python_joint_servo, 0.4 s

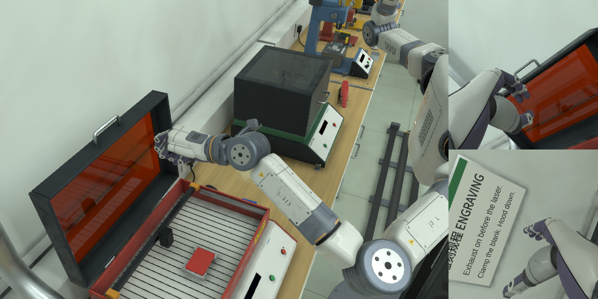R joints 76 64 1 125 51 -98 134, 431 -400 815, 90 41 16, 44 -88 -20, 96, tips 15 -12 123, 21 106 124, 4 106 125, -13 107 122, -28 104 102. L joints 69 52 -47 89 51 -45 23, 737 303 488, 58 -12 -81, -79 16 -59, 21, tips 16 -30 123, 23 -66 125, 6 -66 124, -10 -40 65, -21 -39 59. Torso joints 821. Base. Camera 453 956 1078, 18 -75 -63, -97 -23 0
right.servo_j([1.318, 1.116, 0.024, 2.174, 0.892, -1.713, 2.339])
right.gripper.move(0.096)
right.move_thumb(0.015, -0.012, 0.123)
right.move_index(0.021, 0.106, 0.124)
right.move_middle(0.004, 0.106, 0.125)
right.move_ring(-0.013, 0.107, 0.122)
right.move_little(-0.028, 0.104, 0.102)
left.servo_j([1.199, 0.909, -0.826, 1.559, 0.897, -0.782, 0.401])
left.gripper.move(0.021)
left.move_thumb(0.016, -0.030, 0.123)
left.move_index(0.023, -0.066, 0.125)
left.move_middle(0.006, -0.066, 0.124)
left.move_ring(-0.010, -0.040, 0.065)
left.move_little(-0.021, -0.039, 0.059)
torso.move(0.821)
base.move(0.000, 0.000, 0.000)

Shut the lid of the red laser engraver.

right.servo_j([1.316, 1.116, 0.025, 2.173, 0.891, -1.712, 2.339])
left.servo_j([1.346, 0.731, -0.810, 1.298, 0.896, -0.700, 0.273])
left.gripper.move(0.029)
left.move_thumb(0.015, -0.025, 0.124)
left.move_index(0.023, -0.069, 0.126)
left.move_middle(0.006, -0.069, 0.125)
left.move_ring(-0.010, -0.040, 0.066)
